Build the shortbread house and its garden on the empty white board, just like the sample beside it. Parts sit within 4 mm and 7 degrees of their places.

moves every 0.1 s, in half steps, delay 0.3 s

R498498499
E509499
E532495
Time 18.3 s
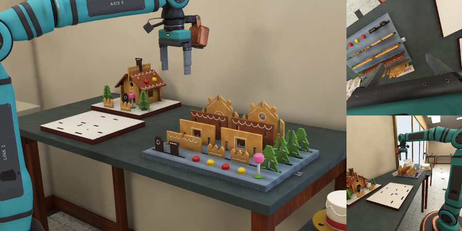C515 R499565602500600500443500582110

E566489
E600484
E627479
E640477
E639477
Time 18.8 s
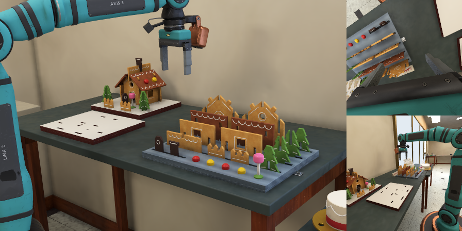C515 R499565602500600500443500582110

E622480
E593485
E556491
hold
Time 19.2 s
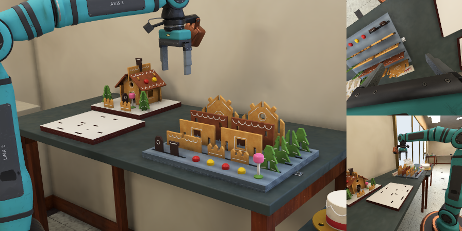C515 R499565602500600500443500582110

hold
hold
hold
hold
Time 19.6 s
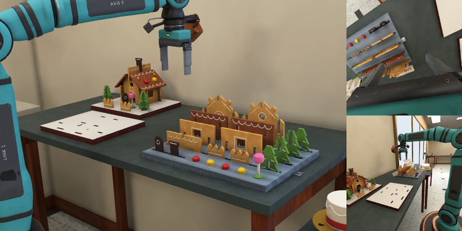C515 R499565602500600500443500582110

hold
E497502
E480510
E450525
E415542
E387556
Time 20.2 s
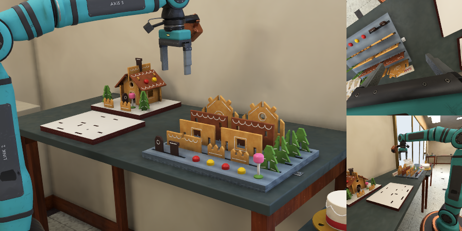C515 R499565602500600500443500582110

E374563
E378560
E401549
E436532
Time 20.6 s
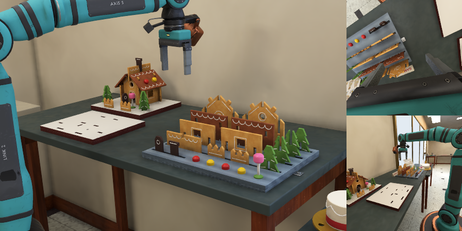C515 R499565602500600500443500582110

hold
hold
hold
hold
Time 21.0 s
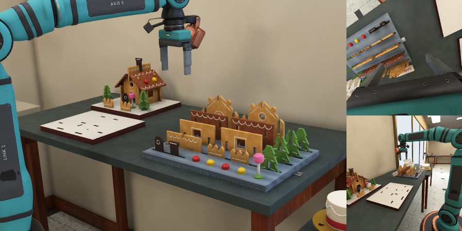C515 R499565602500600500443500582110

hold
hold
R497484498500500500460
R496474495500500500460
R492470487500500500460
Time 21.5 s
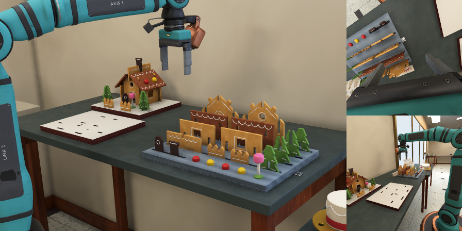C515 R499565602500600500443500582110

R488480475500498500464
R480498459500496500500
R475518448500494500500
R468540438500490500500
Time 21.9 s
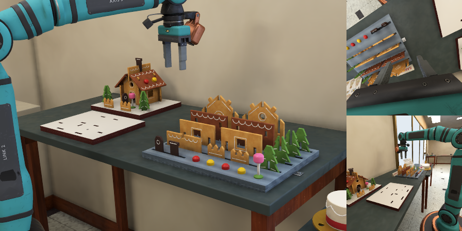C515 R499561600500600500443500582056

R466558431500488500500
R466572426500484500500
R464580426500484500500
R465586429498484499500
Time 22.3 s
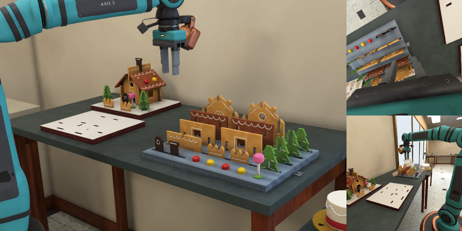C515 R494566591500600500439500579040

R468590434498484499500
R472590442500486500500
R478586451500488500500
R482578464500492500500
